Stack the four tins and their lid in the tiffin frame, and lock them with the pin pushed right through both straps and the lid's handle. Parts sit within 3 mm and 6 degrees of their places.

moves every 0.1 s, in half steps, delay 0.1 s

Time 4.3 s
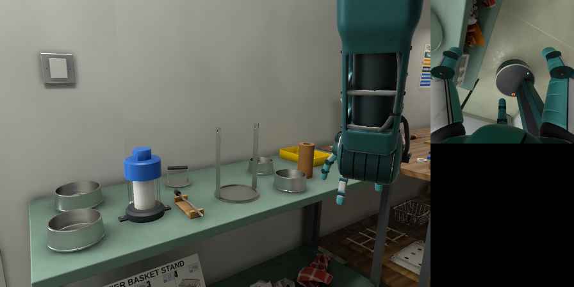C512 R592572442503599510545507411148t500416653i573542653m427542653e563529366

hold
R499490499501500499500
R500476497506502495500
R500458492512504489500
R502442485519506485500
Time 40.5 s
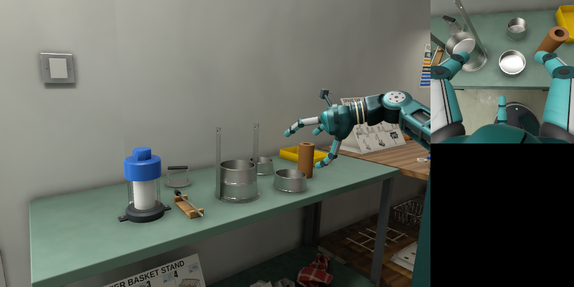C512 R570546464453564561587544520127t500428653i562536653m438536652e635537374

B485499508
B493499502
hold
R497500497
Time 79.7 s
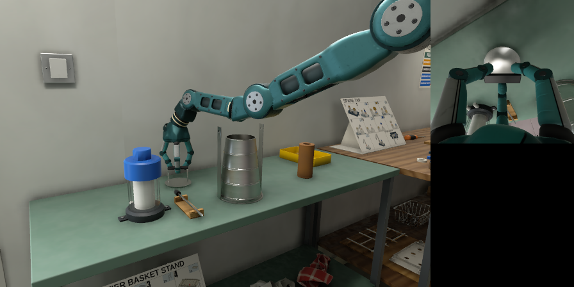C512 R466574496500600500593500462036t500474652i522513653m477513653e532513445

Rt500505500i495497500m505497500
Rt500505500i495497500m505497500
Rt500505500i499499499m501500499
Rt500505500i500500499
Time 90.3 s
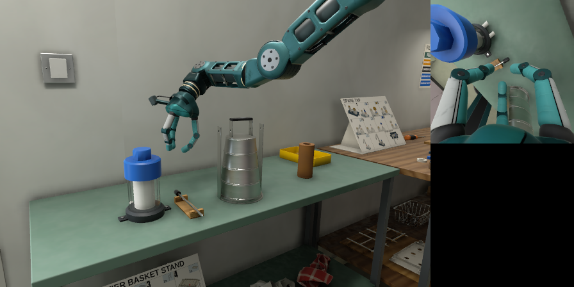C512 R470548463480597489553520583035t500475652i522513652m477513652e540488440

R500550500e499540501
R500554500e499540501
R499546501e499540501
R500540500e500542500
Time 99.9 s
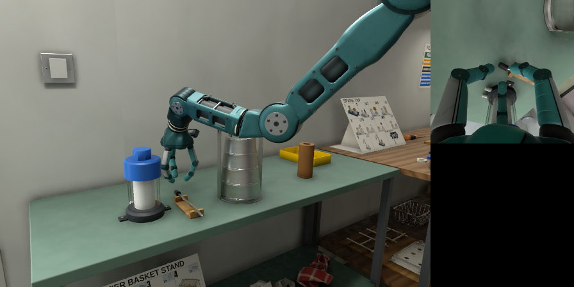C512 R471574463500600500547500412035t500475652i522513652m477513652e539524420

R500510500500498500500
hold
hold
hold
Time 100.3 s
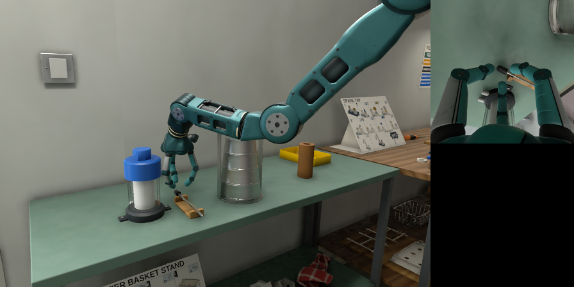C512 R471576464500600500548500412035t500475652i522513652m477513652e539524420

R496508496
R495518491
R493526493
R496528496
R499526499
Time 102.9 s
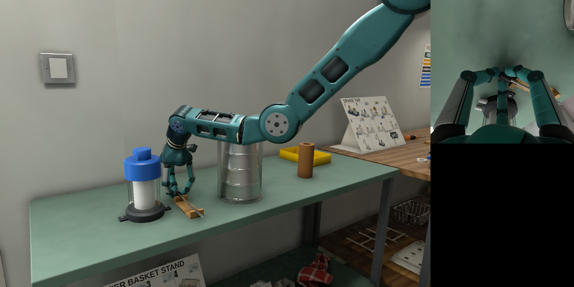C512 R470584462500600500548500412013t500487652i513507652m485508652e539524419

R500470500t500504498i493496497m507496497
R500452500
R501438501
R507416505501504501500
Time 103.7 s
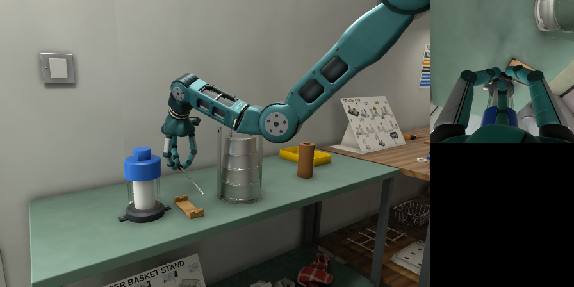C512 R473557464497600504543505410013t500488651i513508652m485509652e538523419

R544392519510520505500i489495494
R553396523511522506500i489495494m510495495
R559402527511524509500i489495494m510495495
R569410532511526509500i489495494m510495495
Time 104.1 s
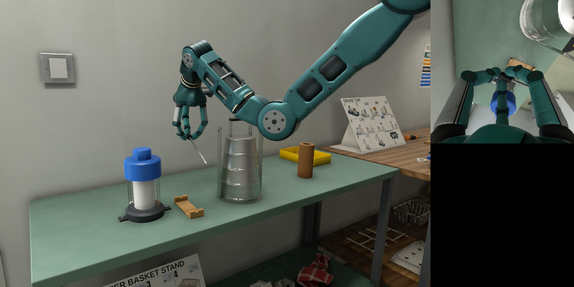C512 R483535468493599513529514405013t500488651i513507652m486508652e538522422

R576418534511526509500i489495494m510495495
R584428537512526511500i489495494m510495495
R591438542511526512500i489495494m511495495
R600452545509526513500i489496494m511495495
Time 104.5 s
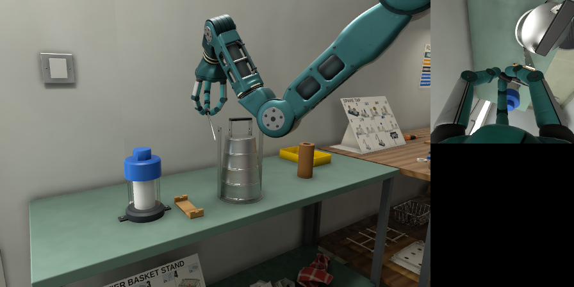C512 R496520474488597521513523403013t500488651i513507652m486508652e539522425

R605462545508526512500i489496494m511495495
R608474546508526512500i489496494m511495494
R608482546508526512500i489496494m511495494
R609490544508528515500i489496494m511495494
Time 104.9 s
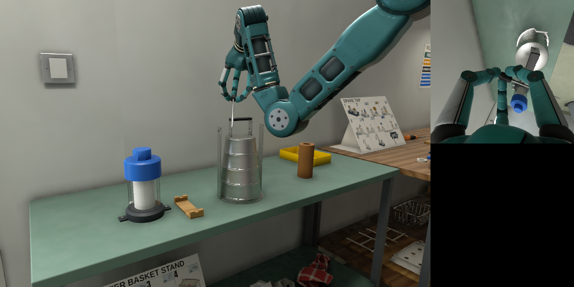C512 R520512484483594531490529405013t500488651i513507652m486508652e548524433

R610496541508528515500i488496495m511496495
R610506541506528516500t500503499i490497496m509497496
R610510541506528516500t500502499i491498496m508497496
R610516539506528519500i491497496m508497496
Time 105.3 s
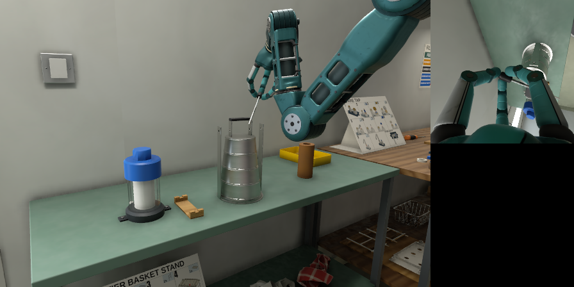C512 R542511493479590539468531411013t500488652i513508652m486508652e562528438

R609522534506530522500t500502499i491497496m508497496
R605530530504530523500i491498496m508497496
R599532527504532523500i491498496m508497496
R588534520504532523500i491498496m508497496
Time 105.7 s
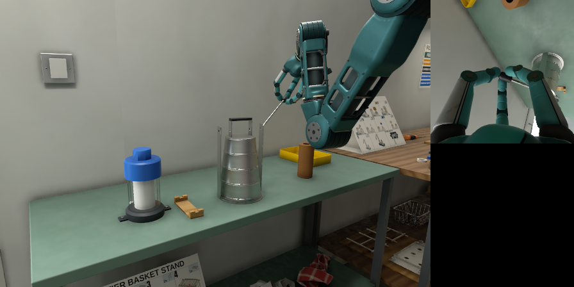C512 R561515499475585546449529419013t500487652i513508652m485508652e575533436

R578538516503530524500i491498496m508497496
R572540511503530524500i491498496m509497496
R565542506501530526500i491498496m509497496
R555544502501530526500i491498495m509497496
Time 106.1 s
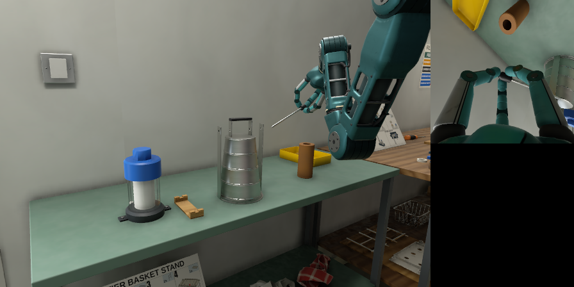C512 R580524503471579555426518435013t500487652i513508652m486508652e587539426

R545544497501528526500i491498495m509497496
R532544490501526526500t500501499i491498496m509497496
R517542482500526527500i491498496m509497496
R493534477500520521500i491498496m509497496
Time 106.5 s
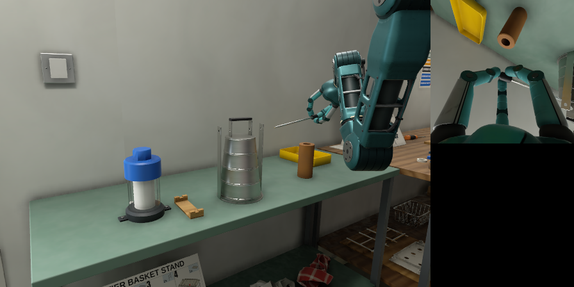C512 R588532503468573560414505449013t500487652i513508652m486508652e590542417

R474524475499514514500i491498496m509497496
R463514477498508507500t500502500i491498496m509497496
R464506481i491498496m509497496
R478502490i491498496m509497496
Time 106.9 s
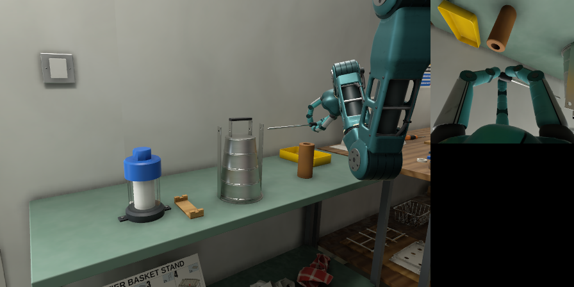C512 R583537498467569564409494459013t500487652i513508652m486508652e589544407

R492500497i491498496m509497496
Ri491498496m509497496
Ri491498496m509497496
R500500500501500501500i491498496m509497496
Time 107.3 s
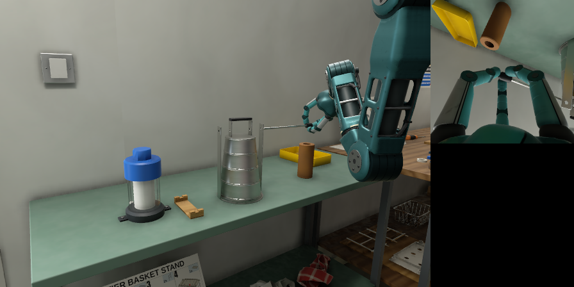C512 R581537497467570564409494459013t500487652i513508652m486508652e588544407

R500500500i491498496m509497496
Ri491498496m509497496
Ri491498496m509497496
Ri491498496m509497496
R499498499500496500500t500501499i490498496m509497496
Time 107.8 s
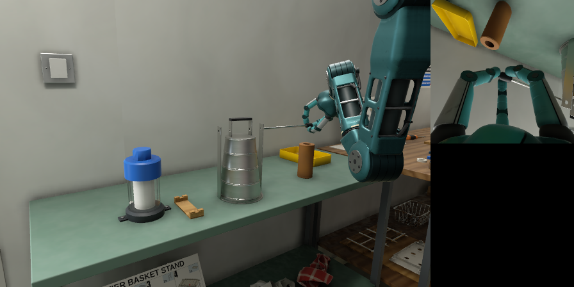C512 R581537497467569564409494459013t500487652i513508652m486508652e588544407

R497494497500494500500i490498496m509497495
R497494497i491498496m510497495
R496498498500498500500i491498496m509497496
R493500498i490498496m509498496
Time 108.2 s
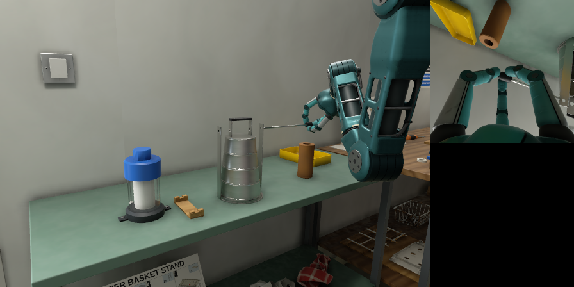C512 R581537496465569563410494457013t500487651i513508652m486508651e589544407

R492500497i490498496m509498496
R490500495i490498496m509498496
R489500494i490498496m509497496
R486500494i490498496m509497496
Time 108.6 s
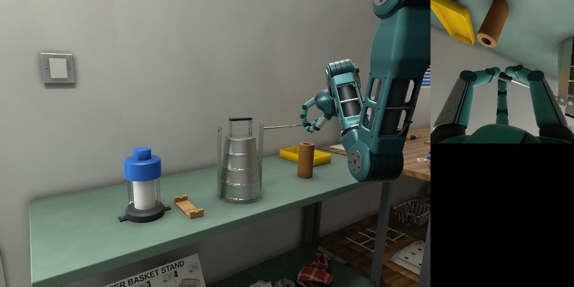C512 R579537496465569563410494456013t500487651i513508652m486508651e588544407

R482500492i490498496m510497496
R482500492t500503499i489497495m511497495
R482500492t500504499i488497495m512496495
R488500495i487497494m512496494
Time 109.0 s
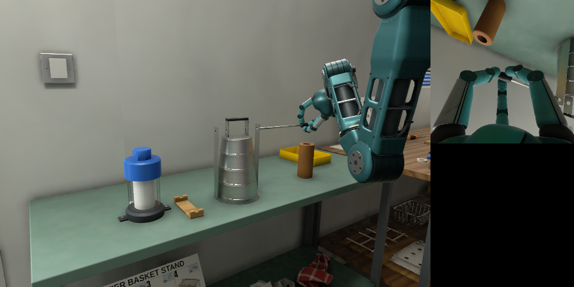C512 R576537494465569563410494457013t500487651i513508652m486508651e588544406

R492500497t500503499i488497495m510497495
Rt500504498i487497494m512496494
Rt500501500i490498496m509498497
Ri490498496m509498497
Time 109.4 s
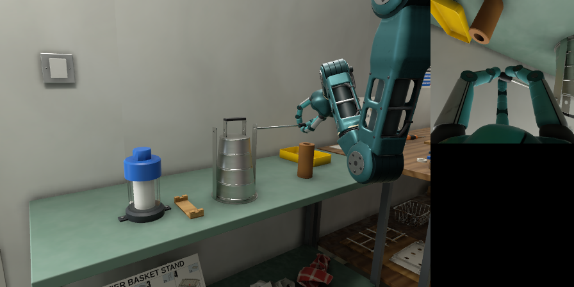C512 R575537494465569563410494456013t500487652i513508652m486508651e588544405

Ri490498496m509498496
Ri490498495m510497495
R497498508500496500500i490498495m509497495
R492498515500492500500i490498496m509498496
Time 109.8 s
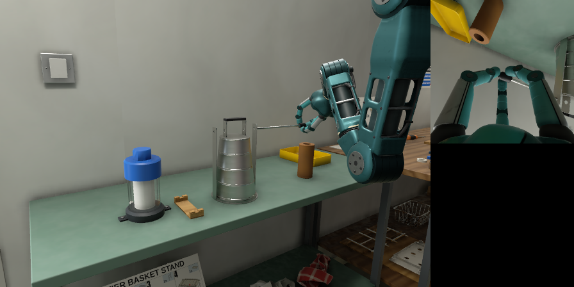C512 R574537494464569563411494456013t500487652i513508652m486508651e588544406

R489500521500490500500i490498496m509498496
R486500520499488501500i490498496m509498496
R486500520500490500500i490498496m509498496
R488498516500492500500i490498496m509498496
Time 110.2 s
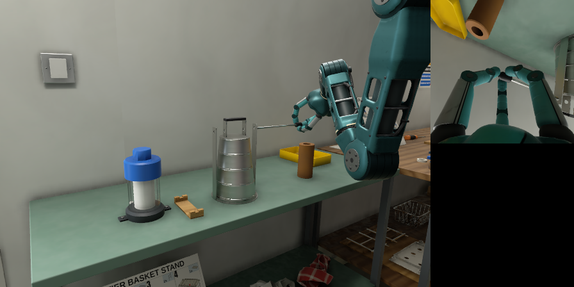C512 R572537498460569560414493450013t500487652i513508652m486508651e587543409

R490500509500494500500i490498496m509498496
R491500505500496500500i490498495m509498496
R492500500i490498495m509498496
R493498498i490498496m509498496
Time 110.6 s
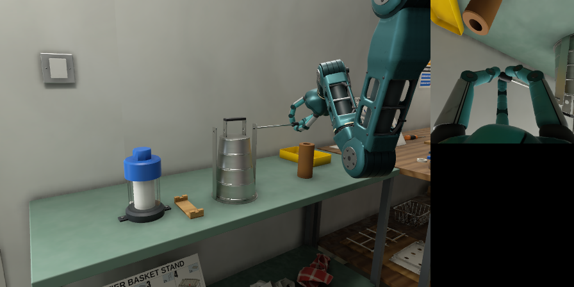C512 R570537500458569558416494446013t500487652i513508652m486508651e587543411

Rt500502499i490498496m509498496
R499500499i490498496m509498496
Ri490498496m509498496
Ri489498495m510498496
Ri489498495m510498496
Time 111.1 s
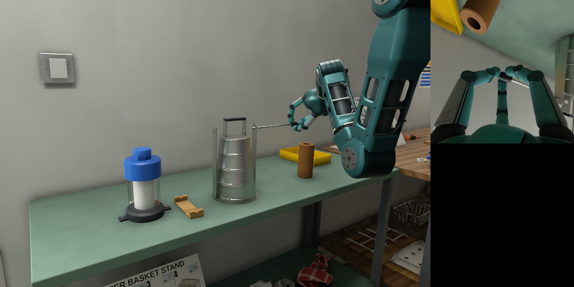C512 R569537500458569558416494446013t500487652i513508652m486508651e587543411

Ri489498495m510498496
R499500499i489498496m510498496
R490500495i489498496m510498496
R482498489500498500500i489498496m510498496
R471498483i489498495m510498496
R463500480i489497495m510498496
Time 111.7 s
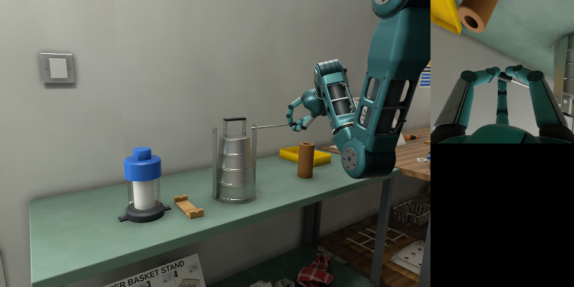C512 R567537499458569558416494446013t500487652i513508652m486508651e586543411

R460500477t500503499i489497495m510498496
R460500477i489497495m510497496
R459500475t500503498i488497494m511497495
R460500477i488497494m511497495
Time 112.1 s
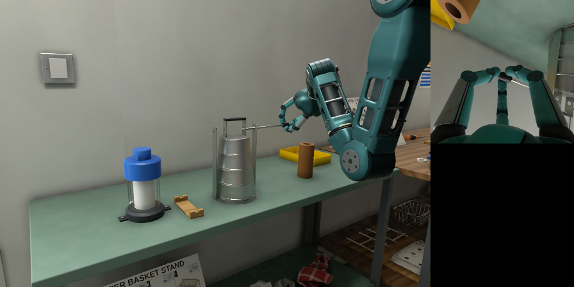C512 R560537494458569558416494446013t500487652i513508652m486508652e585543408

R466500480i488497494m511497495
R473500484i489498495m511497495
R484500491i489498495m511497495
R493500495499498501500i489498495m511497495
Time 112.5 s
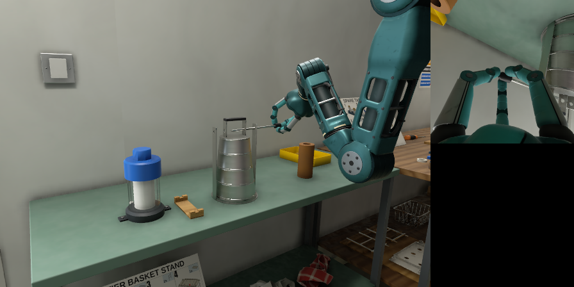C512 R552537490458569558416494446013t500487652i513507652m486508651e583544407

R500500500i489498495m511497495
Ri488497495m511497495
Ri488497495m511497495
Ri488498495m511497495
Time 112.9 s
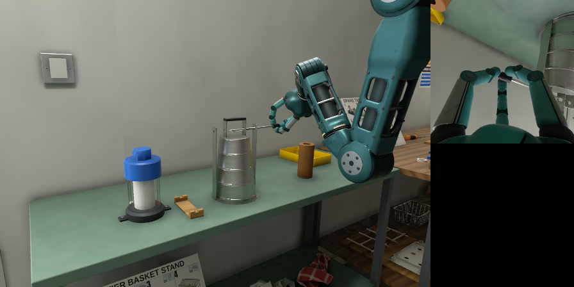C512 R552537490457570557417493445013t500487652i513508652m486508651e583544407

Ri488497494m511497495
R495500497i488497494m511497495
R490500495i488497495m511497495
R488500492i489498495m511497495
R485500492i489498495m511498495
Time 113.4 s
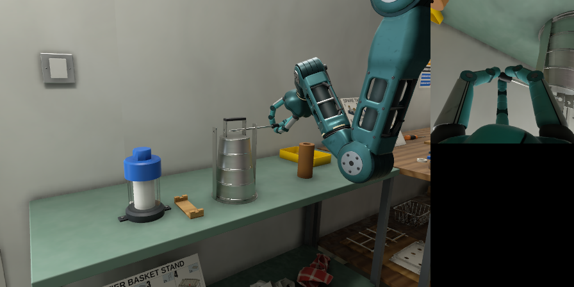C512 R550537489457569557417493445013t500487652i513507652m486508651e583544407

R484500491i488498495m511497495
R481500490i488498495m511497495
R481500490499498501500i488498495m511497495
R479500489i489498495m511498495
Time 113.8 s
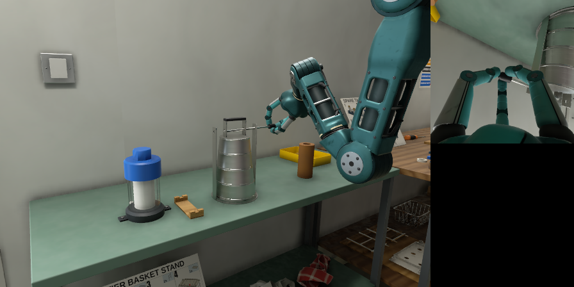C512 R547537487457569558416493445013t500487652i513507652m486508651e582544406

R481500490t500502499i488498495m511497495
R482500492500498500500i488498494m511497495
R486498494i488498495m511497495
R489498494500498500500i489498495m511498495
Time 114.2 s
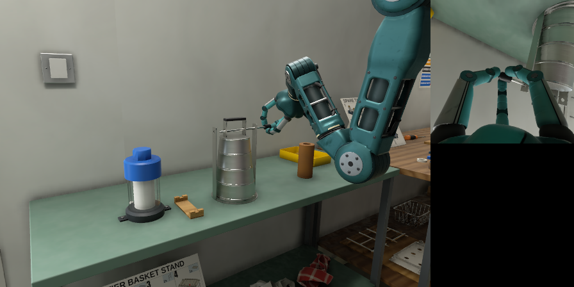C512 R543537485456570557417493444013t500487652i513507652m486508651e581543407

Ri489498495m511498495
Ri488498495m512497495
Rt500503499i488498495m512497495
Ri488498495m511497495
Ri488498495m511497495
Ri488498495m512497495
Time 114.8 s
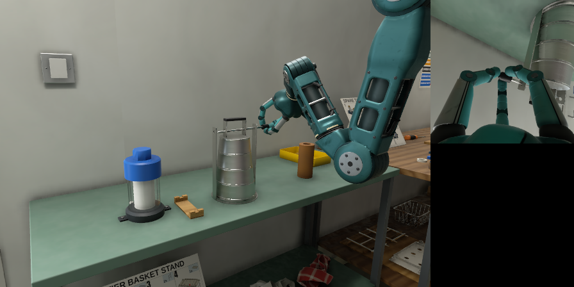C512 R542537485455570556418493444013t500487652i513508652m486508651e581543407

Ri488497494m512497495
R497500500500498503500i488497494m512497495
Ri488498494m512497495
R496500498499498501500i488498495m512498495
Ri488498495m512497495
Ri488498495m512497495
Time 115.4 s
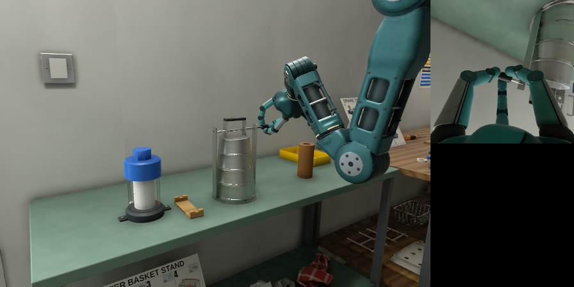C512 R541537485454569556418492443013t500487652i513508652m486508652e581543407

R499500499i487497494m512497494
Ri488497494m512497494
Ri488497494m512498495
Ri488498494m511498495
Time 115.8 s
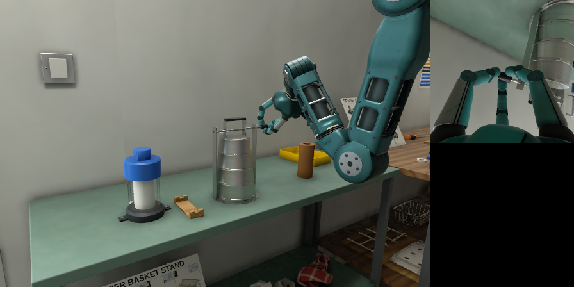C512 R541537484454569555419492443013t500487652i513508652m486508651e581543407

Ri488498494m511498495
Ri488498495m511498495
R499500499i488497495m512498495
R495500497i488497495m512498495
